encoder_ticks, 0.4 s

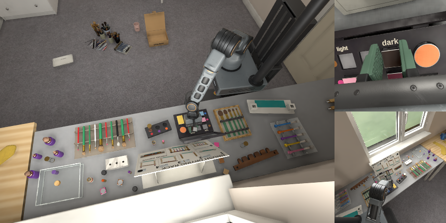R joints -44 49 106 71 22 63, 370 388 820, -3 46 -89, 100 7 0, 29. Torso joints 530. Base. Camera 578 717 1804, -6 -43 -90, -99 14 1
1552,2602,3250,2861,2300,2761,29,530,0,0,2048

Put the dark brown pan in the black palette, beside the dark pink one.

1552,2615,3243,2875,2298,2746,44,530,0,0,2048
